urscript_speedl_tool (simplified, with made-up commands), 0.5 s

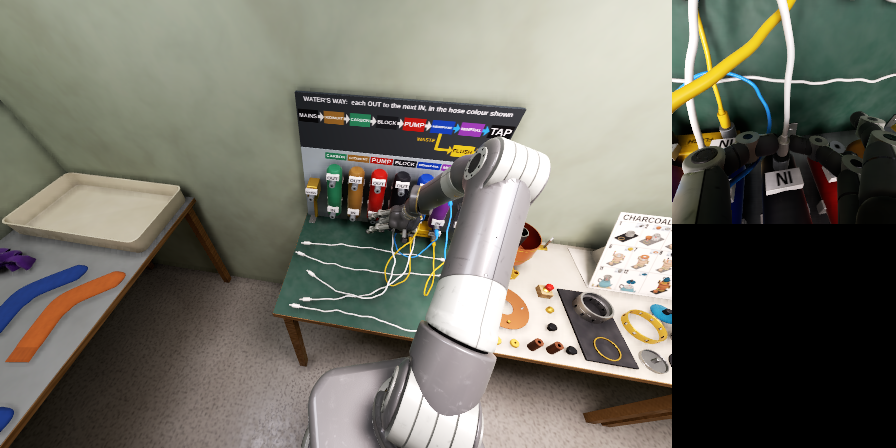R 231 837 718, -14 93 35, -97 -21 15, 9, tips 0 -18 158, 30 95 176, 0 14 162, -30 97 175. Base. Head -8 48. Camera 1712, 0 74 67, 100 0 0

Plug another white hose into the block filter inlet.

speedl(in_tool([0.012, 0.000, -0.001, 0.00, 0.00, 0.00]), a=5)
rq_move(255)
set_thumb([0.000, -0.005, 0.003])
set_index([0.000, 0.000, 0.000])
set_middle([0.000, 0.008, 0.006])
set_ring([0.000, 0.000, 0.000])
set_base([0.000, 0.000, 0.000])
set_head([0.00, 0.00])
